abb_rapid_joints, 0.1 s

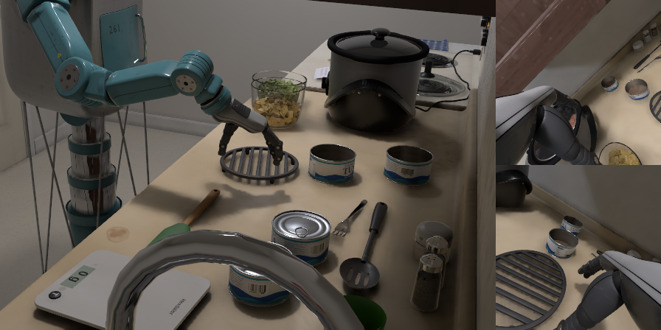R joints 51 31 -10 64 -128 75 172, 620 -348 75, -4 27 -96, 99 15 0, 96, tips 16 -11 123, 21 104 125, 4 107 125. L joints 100 -4 -48 64 40 -108 47, 570 -1 380, 0 0 -100, -100 0 0, 96, tips 15 12 123, 21 -106 124, 4 -106 125. Torso joints 369. Camera 988 -1479 573, -28 87 -40, 94 33 4
T_ROB_R: MoveAbsJ [50.6,30.7,-9.8,64.0,-128.1,75.0,171.9], vmax, fine, tool0;
T_ROB_R: g_MoveTo 96.0;
T_ROB_R: Set_thumb [15.8,-11.5,122.9];
T_ROB_R: Set_index [20.7,103.6,124.9];
T_ROB_R: Set_middle [3.9,106.6,125.4];
T_ROB_L: MoveAbsJ [100.2,-3.7,-47.8,64.1,39.8,-108.1,46.9], vmax, fine, tool0;
T_ROB_L: g_MoveTo 96.0;
T_ROB_L: Set_thumb [15.1,11.9,123.1];
T_ROB_L: Set_index [21.2,-105.6,124.3];
T_ROB_L: Set_middle [4.1,-106.2,125.3];
Set_torso [369.5];

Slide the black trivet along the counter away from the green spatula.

T_ROB_R: MoveAbsJ [50.3,29.6,-1.7,71.1,-132.3,85.0,172.7], vmax, fine, tool0;
T_ROB_R: g_MoveTo 95.7;
T_ROB_R: Set_thumb [15.5,-12.4,123.3];
T_ROB_R: Set_index [20.7,105.2,124.3];
T_ROB_R: Set_middle [3.9,106.4,125.6];
